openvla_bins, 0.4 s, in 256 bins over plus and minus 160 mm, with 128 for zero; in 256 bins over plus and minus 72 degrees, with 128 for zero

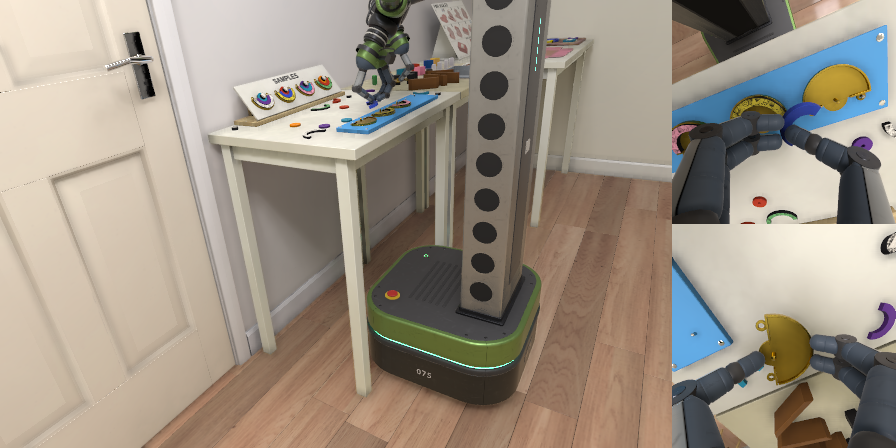R 201 -484 1500, 2 87 49, -60 -38 71, 44, tips 0 -27 128, 12 34 133, -12 34 133. L 105 -331 1204, 10 90 43, -86 29 -42, 1, tips 0 10 130, 12 -9 130, -12 -8 130. Base. Camera 1087, -9 -90 -44

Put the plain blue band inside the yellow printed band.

137 138 106 123 61 90 59 128 128 128 128 128 128 128 128 128 149 129 146 133 160 151 0 128 128 128 128 128 128 128 128 128 128 128 128
